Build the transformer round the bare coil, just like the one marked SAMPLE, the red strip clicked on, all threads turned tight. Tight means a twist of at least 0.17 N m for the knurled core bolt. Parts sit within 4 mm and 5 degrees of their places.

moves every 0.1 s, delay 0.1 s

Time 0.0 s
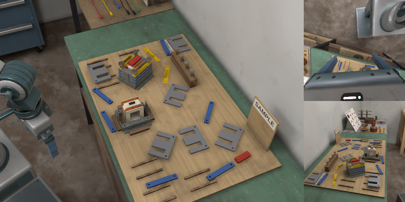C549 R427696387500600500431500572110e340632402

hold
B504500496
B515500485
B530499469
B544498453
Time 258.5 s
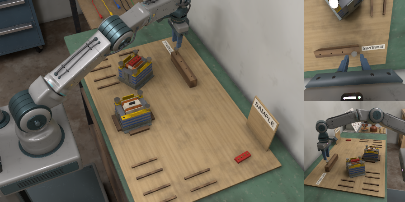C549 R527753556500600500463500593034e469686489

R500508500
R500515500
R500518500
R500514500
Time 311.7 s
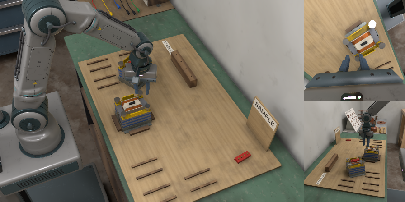C549 R491750481500600500401500488029e430636447

R498500506500441500500
R498500506500441499500
R498500506500441499500
R497500506500441500500
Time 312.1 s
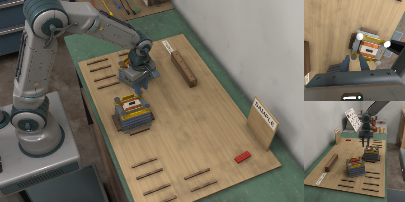C549 R490750484500600500442500419029e432636445

R497500505500445500500
R498500504500457500500
R499500503500471500500
R500500502500486500500
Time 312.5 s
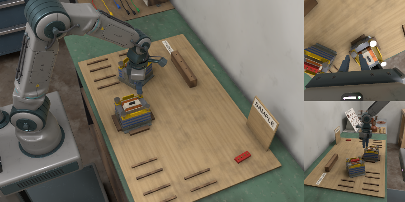C549 R489750485500600500500500400029e433637443

R500500500500495500500
hold
hold
R500507500
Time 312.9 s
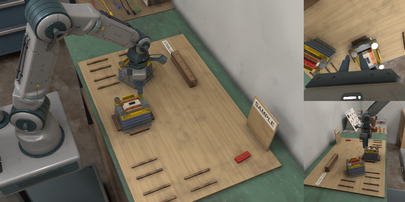C549 R489750486500600500505500400029e433637443

R500513500
R500514500
R500511500
R500507500
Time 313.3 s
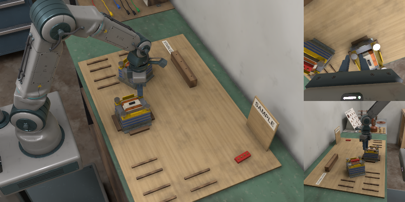C549 R489755486500600500504500400029e436638444

R500504500500500500471
hold
R500500500
hold
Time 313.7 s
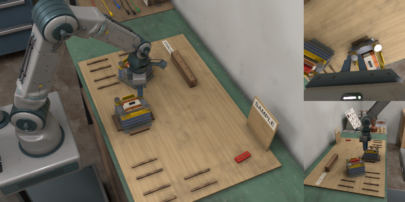C549 R489756486500600500504500400020e437639444

R500500500500504500500
R500500500500525500500
R500500500500548500500
R500500500500561500500
R500500500500564500500
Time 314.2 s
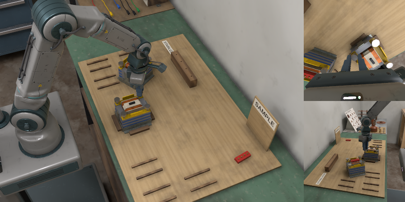C549 R489756486500600500462500408020e436638446

R500500500500565500500
R500500500500565500500
R500500500500564500500
R500500500500564500500
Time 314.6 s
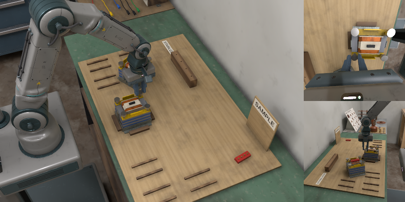C549 R489756486500600500404500473020e433638450

R500501500500564501500
R500501500500565501500
R500501500500564500500
R501501500500564500500
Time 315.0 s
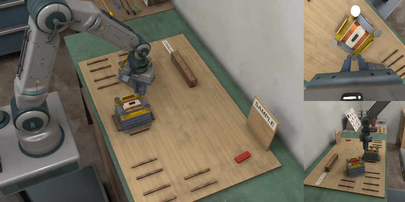C549 R489756486500600500419500558020e431638454

R501501500501565500500
R501501500501565500500
R501501500500565500500
R501501500500563501500
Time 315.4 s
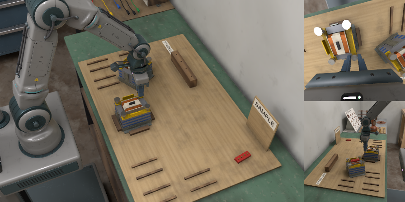C549 R489756486500600500495500600020e430638457

R501501500501556500500
R500501500501549500500
R500501500500544500500
R500501500500543501500
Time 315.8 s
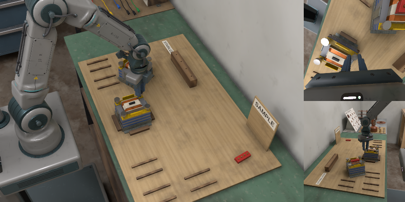C549 R489756486500600500564500576020e428638460

R500501500500543500500
R500501500500543500500
R500501500500540500500
R500501500500535500500
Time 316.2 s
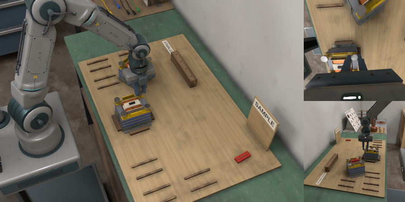C549 R489756486500600500596500528021e427638462

R500500500500532500500
R500500500500532500500
R500500500500532500500
R500500500500532500500
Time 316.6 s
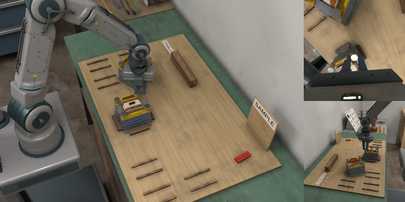C549 R489756486500600500599500483021e426638464

R500500500500532500500
R500500500500532500500
R501501500500532500500
R500501500500530500500
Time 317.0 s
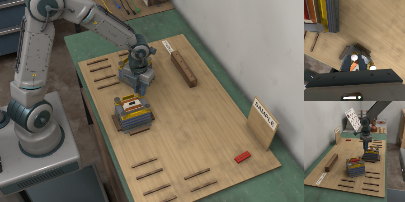C549 R489756486500600500582500443021e425639467

R500501500500520500500
R500500499
hold
hold
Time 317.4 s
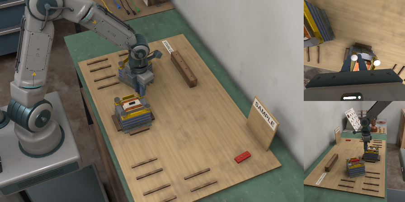C549 R489756486500600500567500426020e425639467

hold
R500500499500503500500
R500500499500505500500
R500500499500506500500
R500500500500506500500
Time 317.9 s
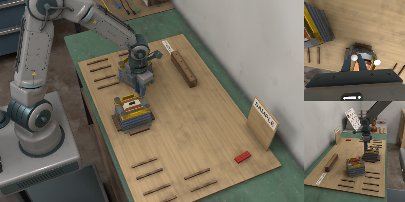C549 R489756486500600500564500423020e425639468

R501500500500506500500
R501500500500506500500
R501500500500506500500
R501500500500506500500
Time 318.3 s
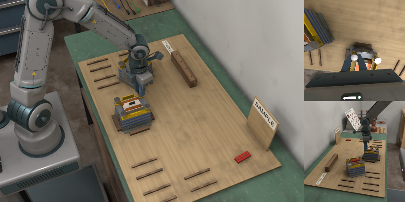C549 R489756486500600500558500418020e424639468

R501500499500506500500
R500500499500506500500
R500500499500506500500
R500500499500506500500
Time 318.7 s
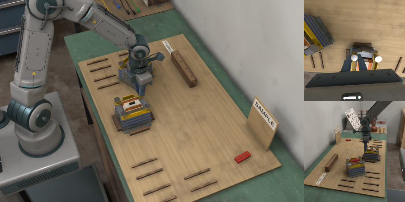C549 R489756486500600500551500414020e424639469

hold
hold
R501500500500480500510
R501500500500459500507
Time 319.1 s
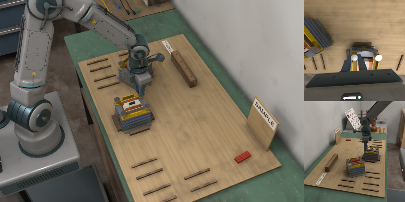C549 R489756486500600500549500413020e424639468

R500500500500447499500
R500500500500446499500
R499500500500446499500
R500500500500447500500
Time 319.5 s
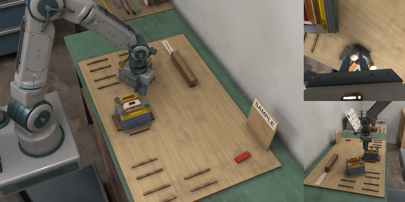C549 R489756486500600500594500467027e426638464

R500500500500447500500
R500499500500447500500
R500500500500446500500
R499500500500446500500
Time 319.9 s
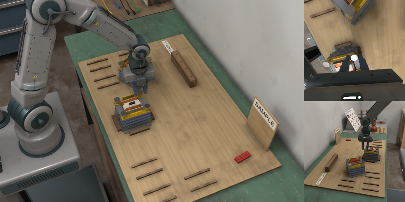C549 R489756486500600500592500539027e428638461

R500500500500446500500
R500499500500450499473
R500500500500468499500
R500500500500487500500
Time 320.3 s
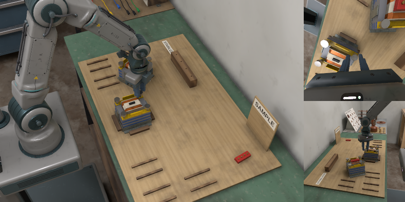C549 R489756486500600500544500590020e429638458

hold
R500500500500501500500
R500500500500508500500
R500500500500516500500
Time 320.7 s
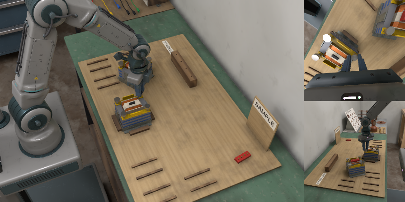C549 R489756486500600500540500591020e429638458

R500500500500521500500
R500500500500522500500
R500500500500522500500
R500500500500522500500
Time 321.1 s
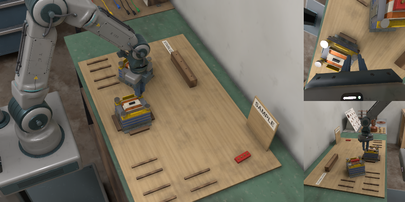C549 R489756486500600500564500577020e428638460

R500500500500522500500
R500500500500522500500
R500500500500522500500
R500500500501522500500
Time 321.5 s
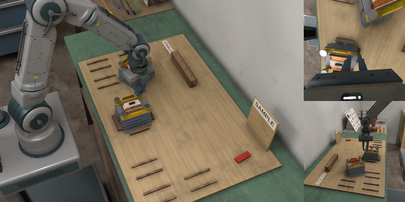C549 R489756486500600499584500555020e428638461

R500500500501522500500
R500500500500522500500
R500500500500522500500
R500500500500522500500
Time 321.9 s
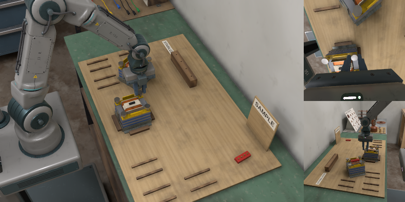C549 R489756486500600500596500527021e427638462

R500500500500522500500
R500500500500522500500
R500500500500521500500
R500500499500521500500
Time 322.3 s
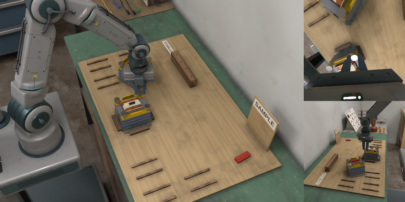C549 R489756486500600500600500497020e427638463

R500501500500522500500
R500501500500522500500
R500500500500522500500
R500500499500520500500
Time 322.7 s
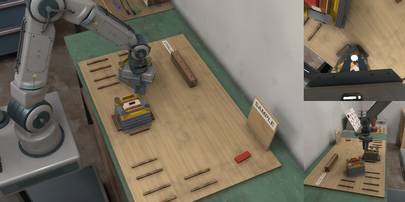C549 R489756486500600500595500469021e426638465

R500500500500514500500
hold
hold
R500500500
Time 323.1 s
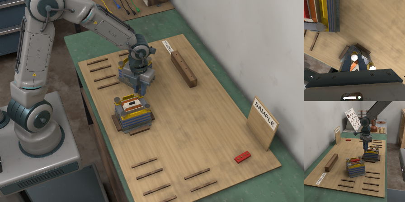C549 R489756486500600500589500454020e426638466

hold
R500500500500501500500
R500500500500505500500
R500500500500508500500
R500500500500509500500
R500500500500508500500
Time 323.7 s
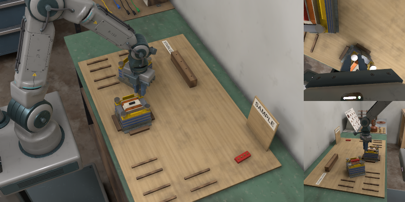C549 R489756486500600500585500448020e425639466

R500500500500499500500
hold
hold
hold
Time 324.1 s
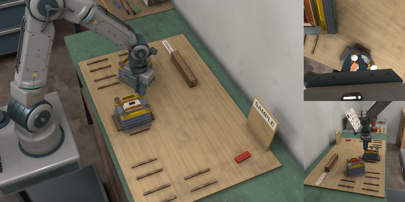C549 R489756486500600500585500447020e425639466

hold
R500500500500499500510
R500500500500499500509
hold
hold
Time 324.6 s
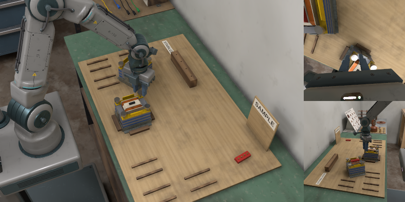C549 R489756486500600500585500448029e425639466

R500498500
R500491500
R499484500500496500500
R497484499500483500500
R496489498500468500500
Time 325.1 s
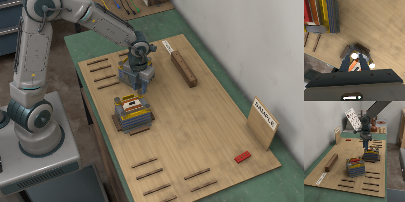C549 R488751486500600500590499456029e423637463

R494495497500455500500
R492499496500447500500
R491500497500443500500
R492500496500442500500
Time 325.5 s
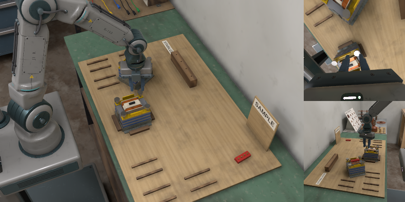C549 R485750485500600500597500524029e422635458

R492500497500442500500
R492500496500442500500
R491500497500442500500
R492500496500442500500
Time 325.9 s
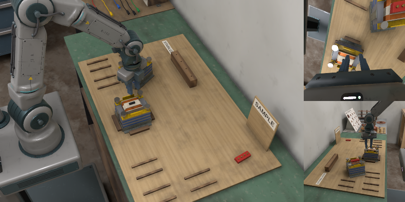C549 R482750483500600500550500587029e420634454

R491500496500442500500
R492500496500442500500
R492499497499442500500
R492499497499442500500
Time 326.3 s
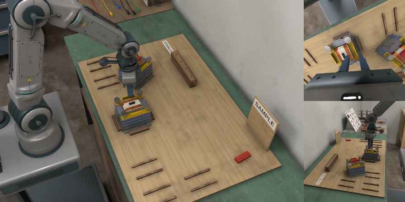C549 R479750482500600500471500596029e419634451

R491500497500442500500
R491500496500442500500
R492500496500442500500
R492500497500441500500
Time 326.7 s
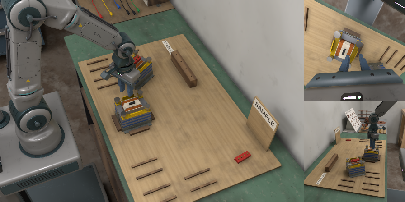C549 R475750480500600500411500545029e417633449

R492500497500441500500
R492500496500442500500
R492500496500442499500
R492500496500442499500
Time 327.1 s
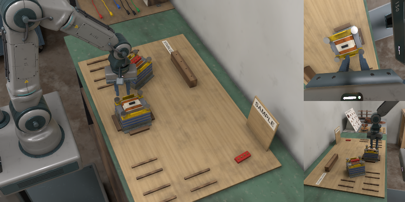C549 R472750479500600500406500466029e414632447

R491500496500442500500
R492500497500442500500
R492500497500442500500
R492500496500445500500
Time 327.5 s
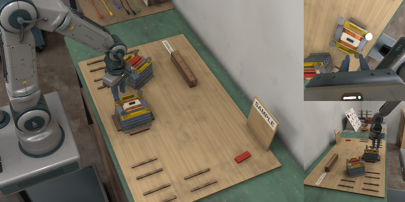C549 R469750478500600500461500408029e412632445

R493500497500456500500
R496500498500469500500
R498500499500483500500
hold
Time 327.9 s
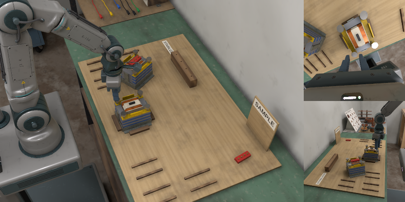C549 R467750477500600500507500400029e410631444

hold
hold
R500507500
R500513500
R500514500
